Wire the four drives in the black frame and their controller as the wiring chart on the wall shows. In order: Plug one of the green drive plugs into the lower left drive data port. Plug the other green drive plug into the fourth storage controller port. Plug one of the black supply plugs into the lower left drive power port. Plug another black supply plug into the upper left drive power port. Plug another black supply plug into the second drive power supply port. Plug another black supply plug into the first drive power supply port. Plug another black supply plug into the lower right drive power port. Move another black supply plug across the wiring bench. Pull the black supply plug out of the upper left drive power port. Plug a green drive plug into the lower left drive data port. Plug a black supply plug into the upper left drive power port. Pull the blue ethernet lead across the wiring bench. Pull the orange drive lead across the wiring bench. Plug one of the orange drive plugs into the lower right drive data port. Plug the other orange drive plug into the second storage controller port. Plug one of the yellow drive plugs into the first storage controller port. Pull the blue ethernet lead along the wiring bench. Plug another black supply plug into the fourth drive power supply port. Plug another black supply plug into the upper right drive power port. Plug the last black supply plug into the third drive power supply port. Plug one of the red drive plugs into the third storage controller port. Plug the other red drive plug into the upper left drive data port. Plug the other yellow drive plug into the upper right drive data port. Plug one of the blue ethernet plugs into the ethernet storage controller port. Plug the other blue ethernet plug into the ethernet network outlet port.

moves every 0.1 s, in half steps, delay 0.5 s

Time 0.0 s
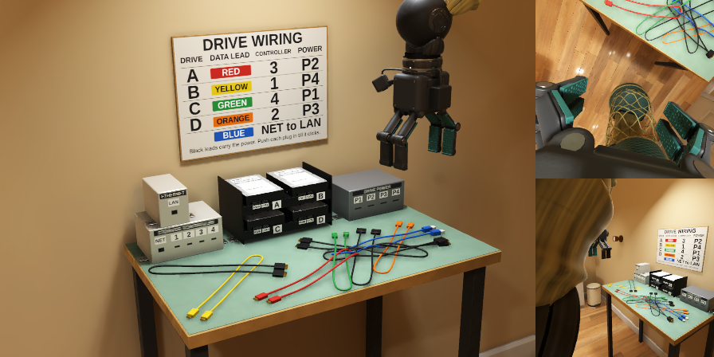C518 R557578510500600500579500561112e656459541

hold
B500500503
B500500510
B500500520
R498500499 B500500531
B500500540
R497500497 B500500548
B500500557
R500500497 B500500564
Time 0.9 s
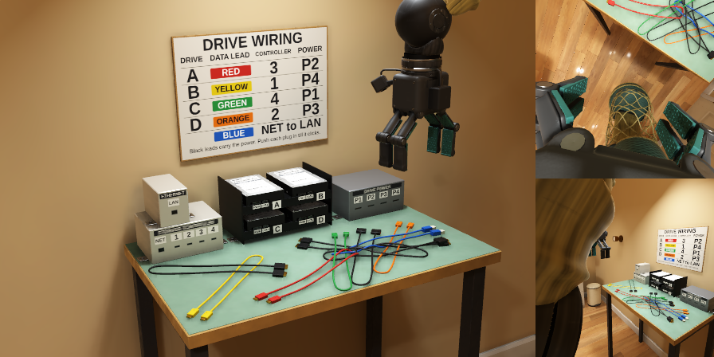C518 R556577508500600500578500562112e655459541

B500500570
B500500574
B500500578
R499500498 B500500579
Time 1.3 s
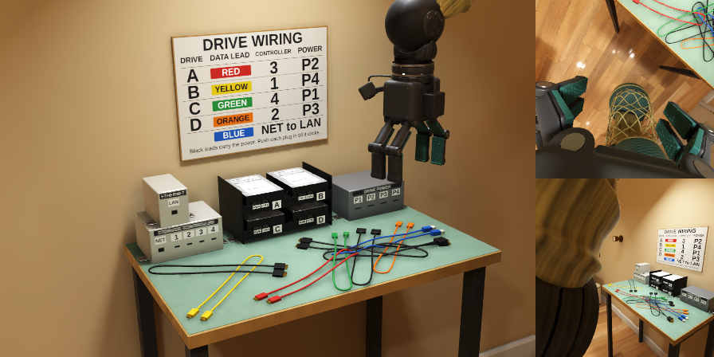C518 R549577492500600500569500572112e644459538

B500500581
B500500580
B500500578
B500500575
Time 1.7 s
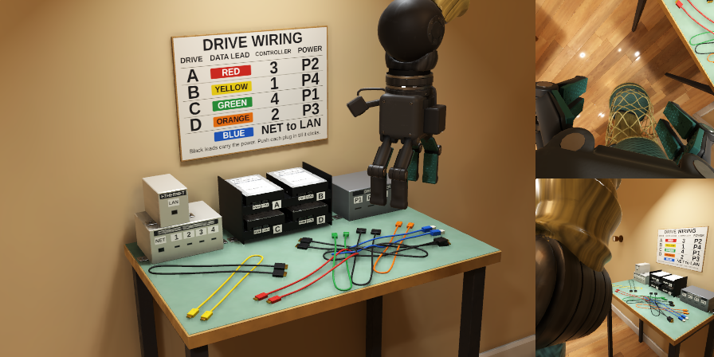C518 R542577465500600500552500585112e626459530

B500500569
B500500564
B500500558
B500500549
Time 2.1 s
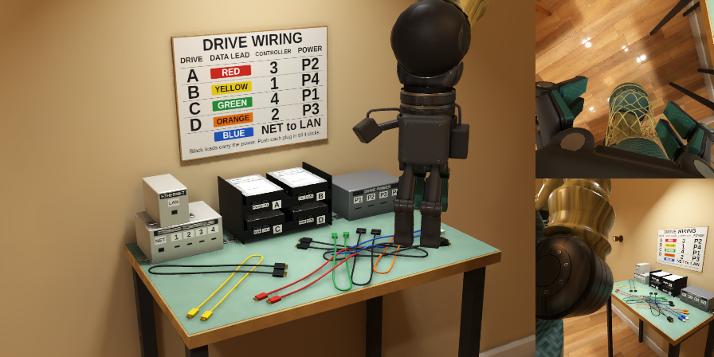C518 R542577433500600500530500595112e607459517

R500500502 B500500541
B500500532
B500500522
R500498502 B500500512
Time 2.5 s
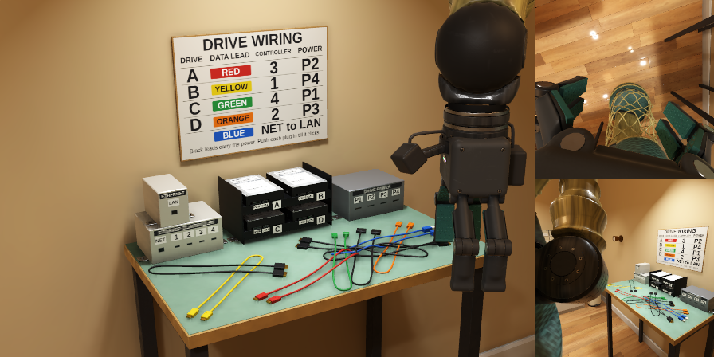C518 R547577406500600500510500599112e594459501

B502500504
R500500502 B509500500
B520500499
B530500498
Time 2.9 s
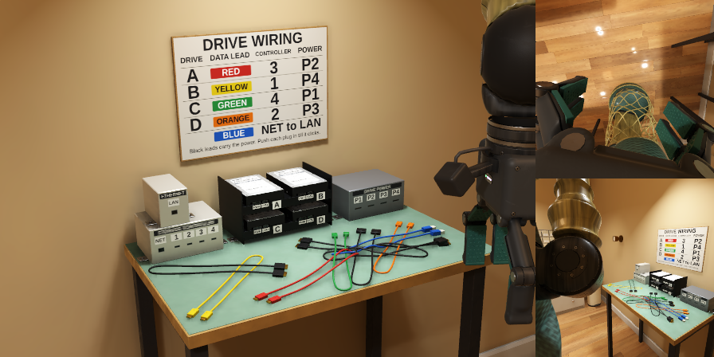C518 R553578392500600500499500600112e588459491

B538500498
B547500499
B555500499
B561500498
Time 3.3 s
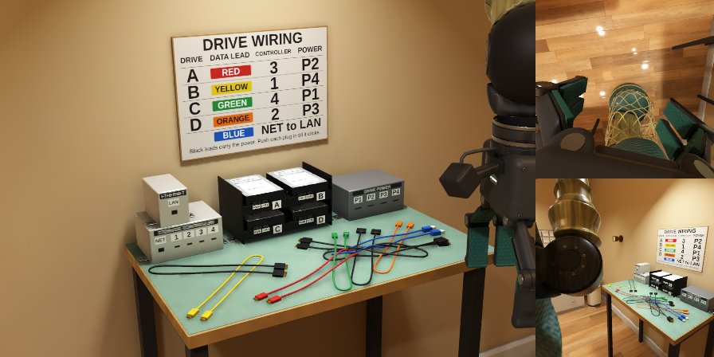C518 R551577391499600500497500600112e585459489

B564500498
B567500499
B568500499
B567500498
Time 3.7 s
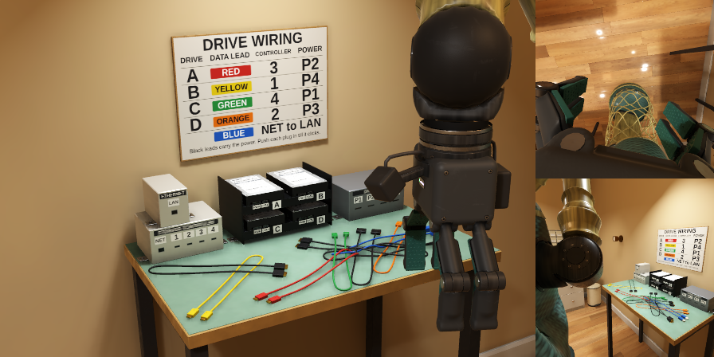C518 R533577391499600500498500600112e569459489

B565500498
B561500499
B556500499
B548500499
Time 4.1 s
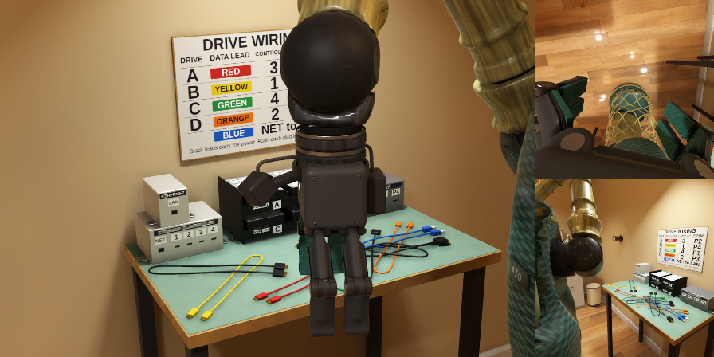C518 R504577390500600500498500600112e542459488

B539500499
B529500499
B520500500
hold
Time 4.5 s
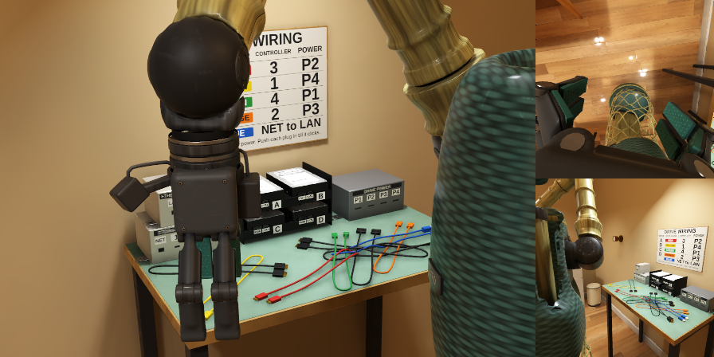C518 R476578390500600500498500600112e514459488

B502500496
B500500489
B500500480
R498500504 B499500470
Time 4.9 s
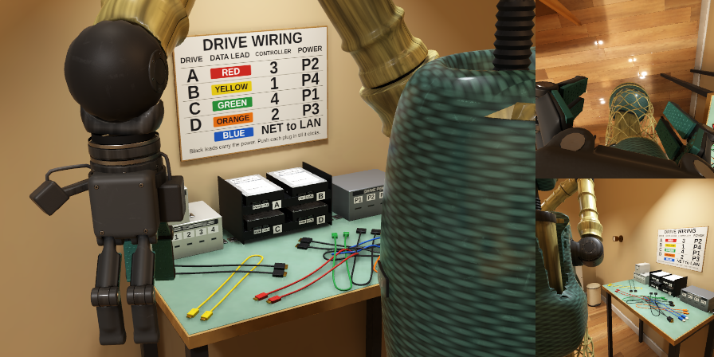C518 R461578390500600500499500600112e496459488

B499500461
R502498502 B500500453
B500500446
B499500439
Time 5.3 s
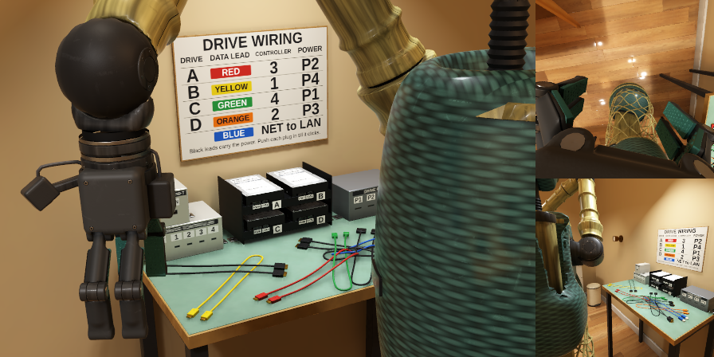C518 R459577393500600500501500600112e495459489

B500500433
R502498502 B500500428
B500500423
B500500421
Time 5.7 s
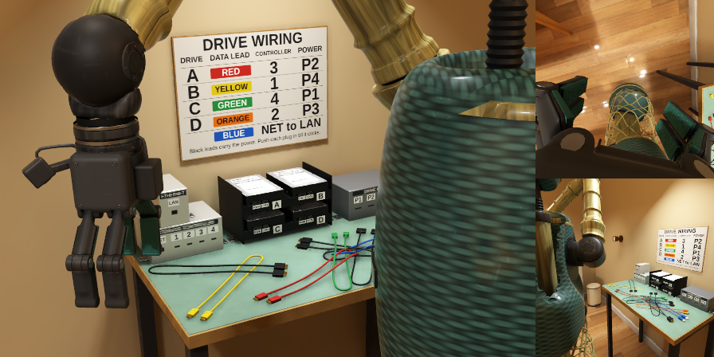C518 R453577409500600500513500599112e500459499

B500500419
B500500417
B500500419
B500500420
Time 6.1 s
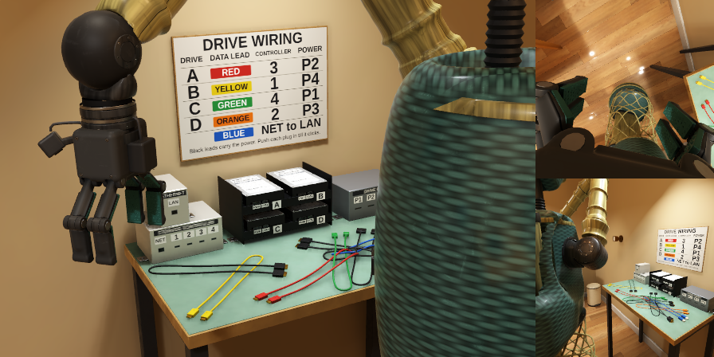C518 R448577436500600500534500594112e513459513

B500500424
B500500428
B500500433
B500500438
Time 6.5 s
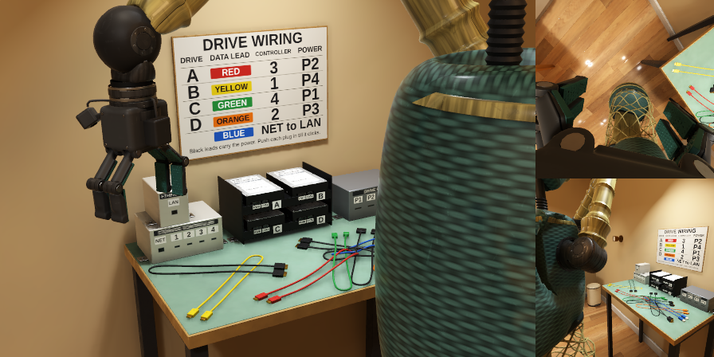C518 R450577468500600500556500583112e531459528

B500500444
B500500452
R500500497 B500500460
B500500469
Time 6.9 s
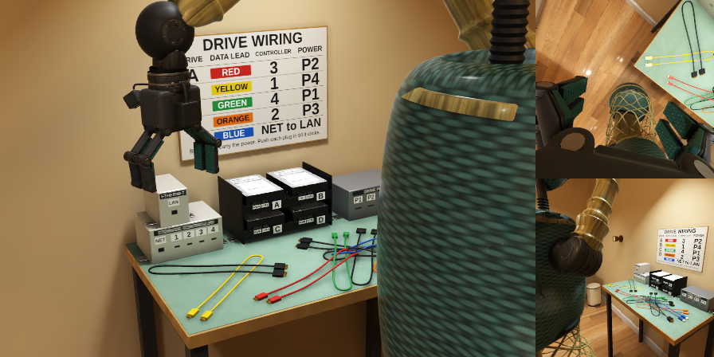C518 R459577497500600500573500569112e552459536

B500500478
R498500499 B500500487
R497500498
hold
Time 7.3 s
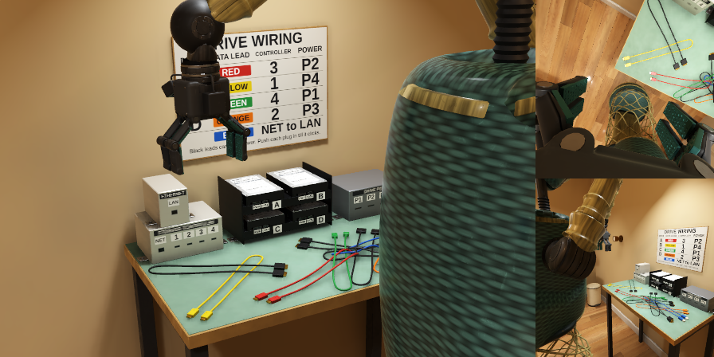C518 R469577515500600500583500556112e568459540

hold
hold
hold
R512482518500504500500
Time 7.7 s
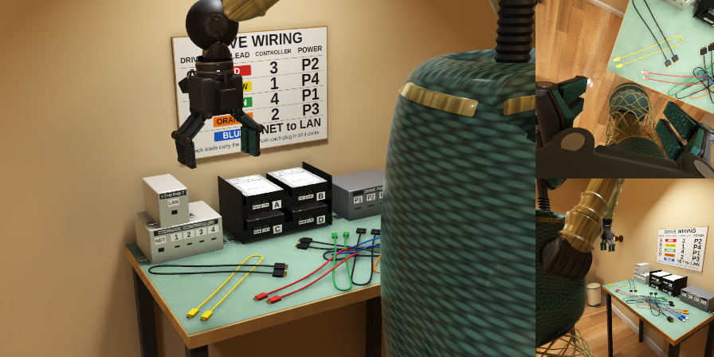C518 R473577521500600500586500551112e575459540

R525472538500508500494
R546496566498512499500
R560534587498518499486e546506542
R563560594498520499500e540512548
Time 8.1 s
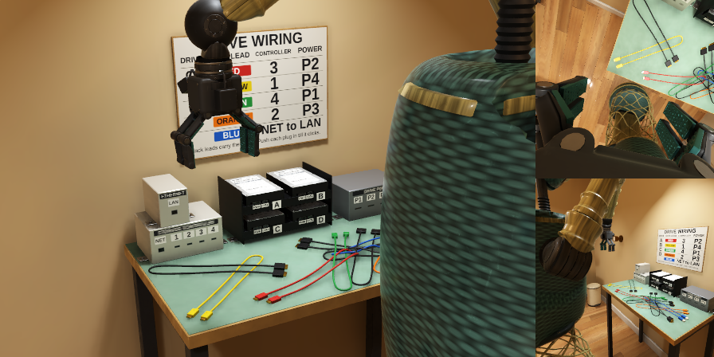C518 R473577521500600500586500551112e575459540

R562570591498518499491e531514544
R561572585498518499500e524516540
R561574585501518498491e518518538
R560576587501518498500
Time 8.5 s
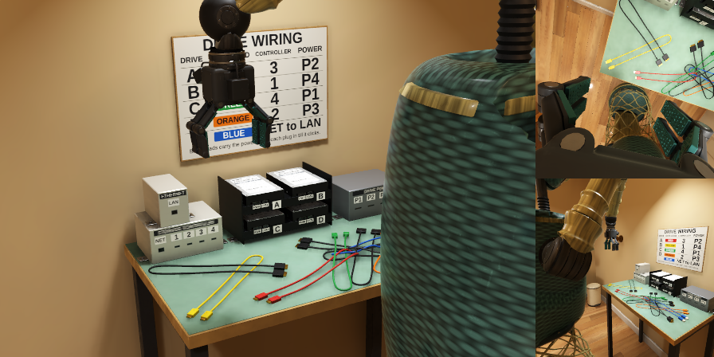C518 R480576531500600500589500545103e581458542

R560578587500518500490
R560578584500516500500e513526542
R560578584501516498491e509532544
R558578586501518498500e508534546
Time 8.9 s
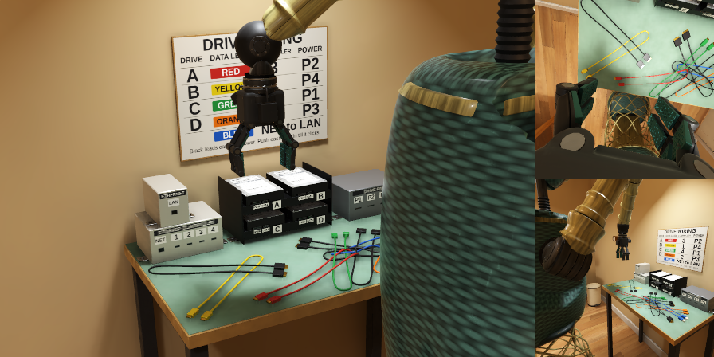C518 R493591551500600498595501532087e589461553

R555578584500518500491e505534547
R555578584500516500500e504538545
R557580585500516500492e505542547
R557580585500518500500e506546549
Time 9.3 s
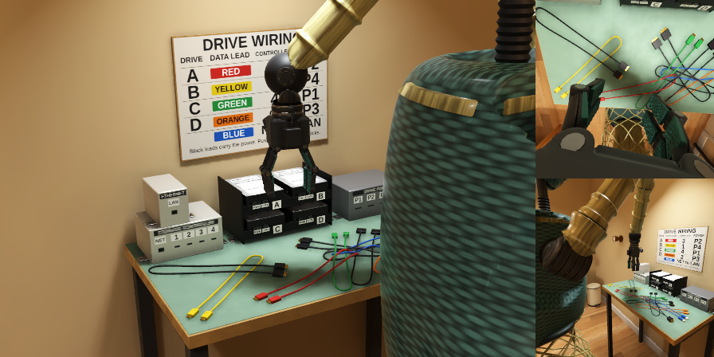C518 R507608570500600497598500519070e592467563

R556576582500518500495e509548549
R547566571501514498500e507544540
R536554555501512498500e505536532
R523536539502508501500
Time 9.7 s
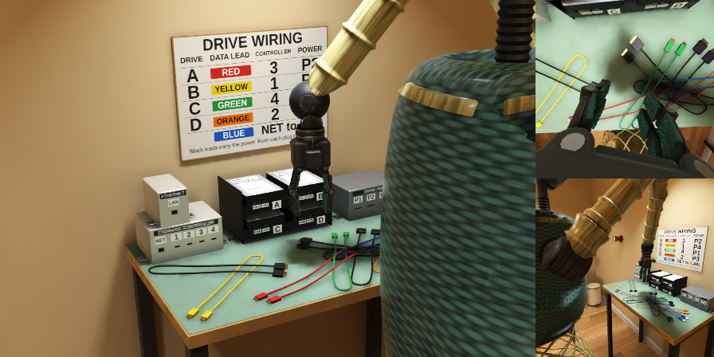C518 R519626588500600495600500506053e595475574

R514524523502504501500
R508512513
hold
hold
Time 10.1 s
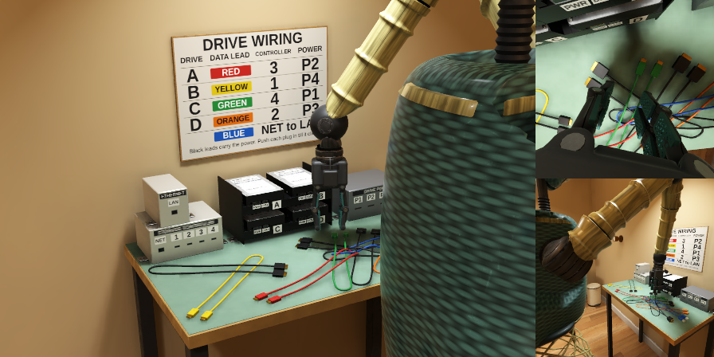C518 R531642605500600494600500494045e598486585

hold
hold
hold
hold
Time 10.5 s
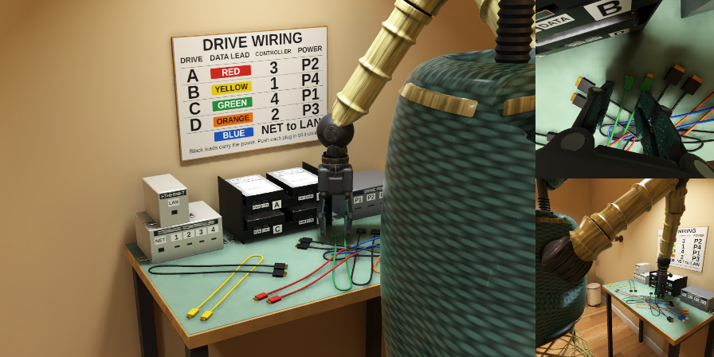C518 R533646609499600494600500491045e599490589

hold
R498502499497508501475
R497506498493518500500
R494508498490524501500
R494510498489526502500
R496510499492522502500
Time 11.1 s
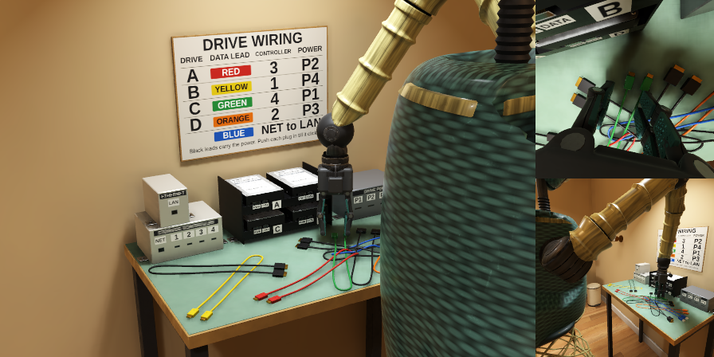C518 R533646609499600495600500491045e598490588

R498510499
R500510500
R500510500
R500510500
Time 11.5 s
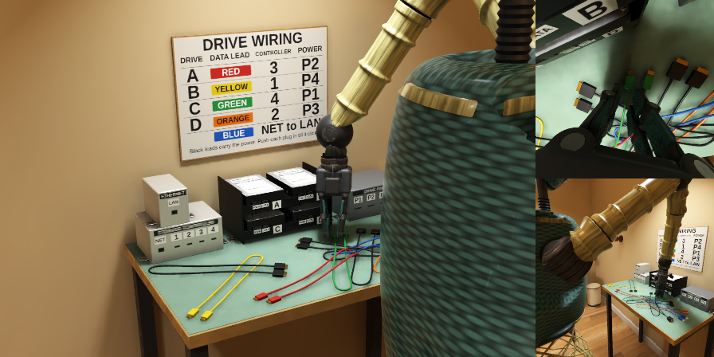C518 R532647609498599489598500478020e599492590

R501512498
R498512499
R500500500
hold
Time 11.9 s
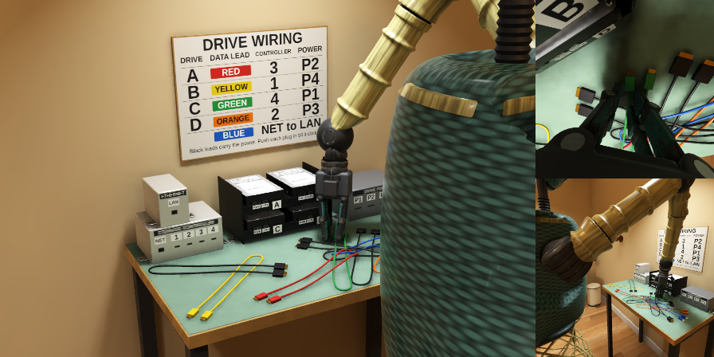C518 R532650609496599487596500471020e600494592

hold
hold
hold
hold
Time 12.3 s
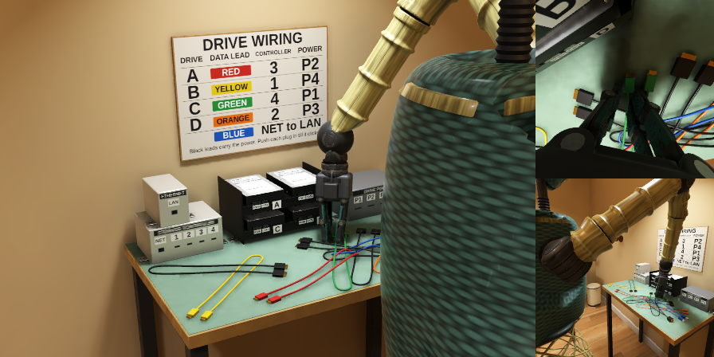C518 R532651609496599487596500471019e599495593

R499500497500500500492
hold
R500500500
hold
R500500500500500500493
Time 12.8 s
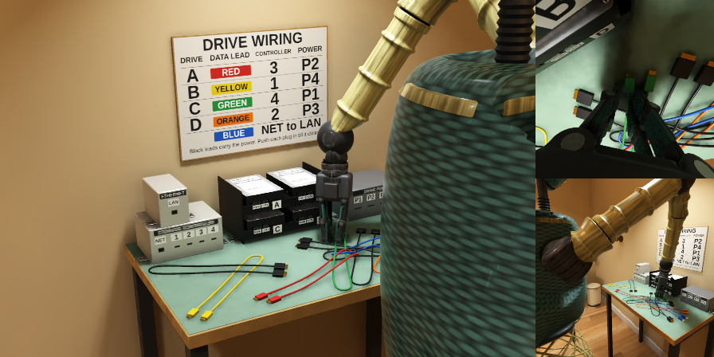C518 R532651609496599487596500471020e599495593

hold
hold
hold
hold
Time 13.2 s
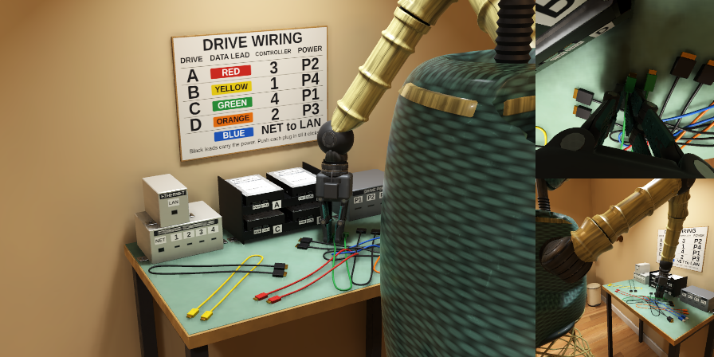C518 R532651609496599487596500471014e599495593

R494474498500498500500
R483450494500490500500
R450448482503468499500
R414464470504446501500e458500492
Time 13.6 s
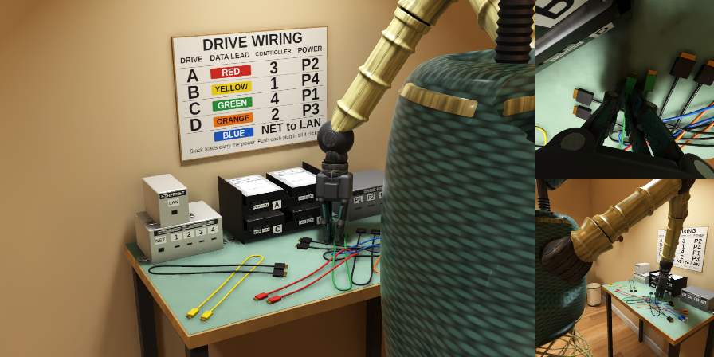C518 R532651609496599487596500471013e599495593

R394482464506434499500e439516498
R392492465506432502500e432524501
R408500476505444503500e440528504
R427506488503458502500e453528505
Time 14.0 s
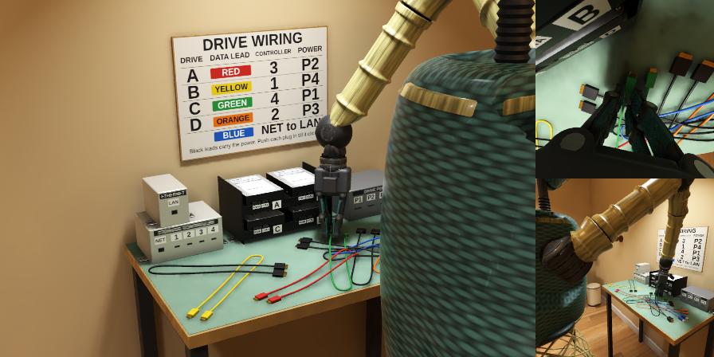C518 R531646609497599487597500474013e600492591

R451510499502472501500
R470512506501484503500
R487506506
hold
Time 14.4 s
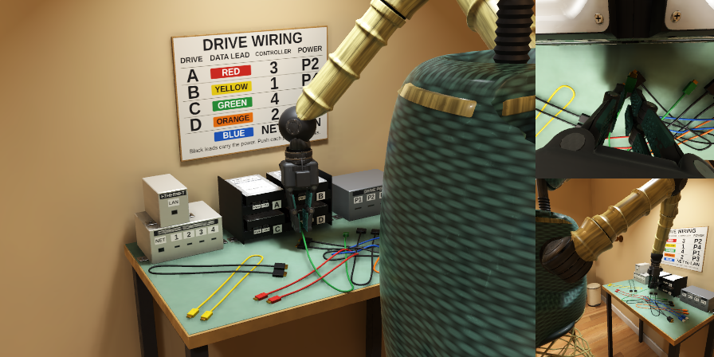C518 R510641602502600490598500519013e588494589

hold
hold
hold
hold
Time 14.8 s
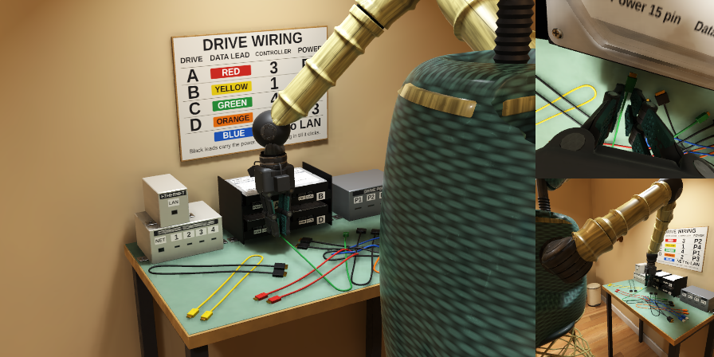C518 R498642601503600492591500542013e580500591

hold
R498500499
hold
hold
hold
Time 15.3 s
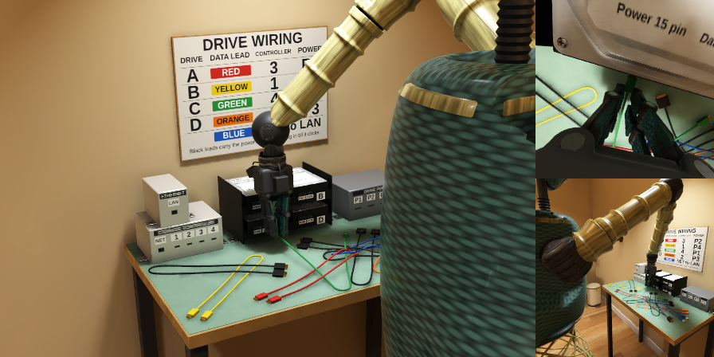C518 R498643601503600493591501542013e580500591

R499498509501500498500
R495498518
R493502514
R496506507
R497504505502502501500
R497504505
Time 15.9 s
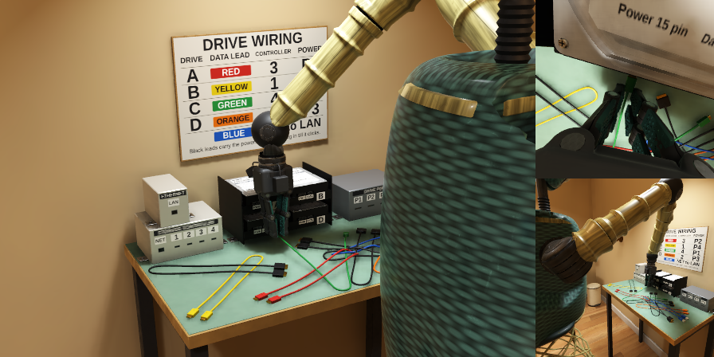C518 R498643601503600493591500542013e580500591

R497502505
R497500508
R496500509
R492498512
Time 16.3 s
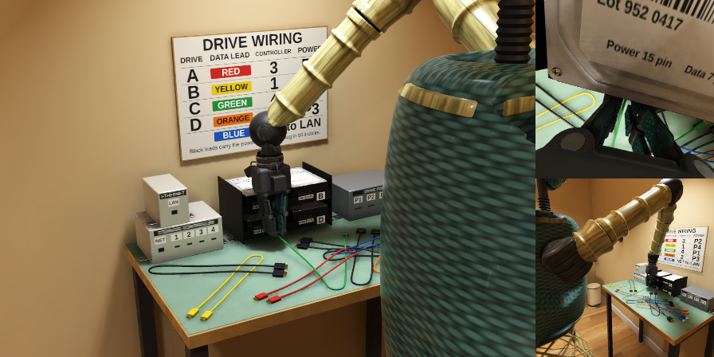C518 R497643604504600493591500542013e579502592

R493498514
R494498513
R494498513
R496498509
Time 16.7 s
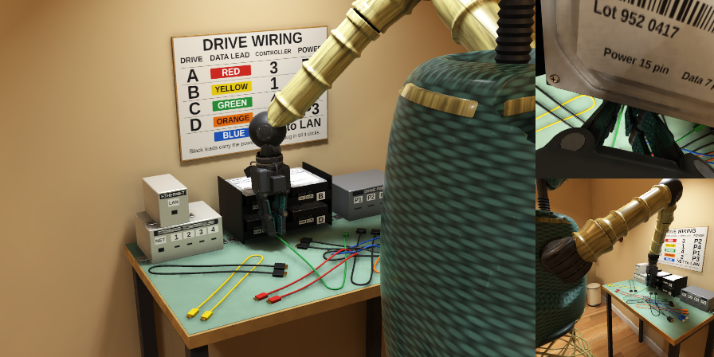C518 R497643605503600493591500541013e579502592

hold
hold
R499498504
R500498500502500501510
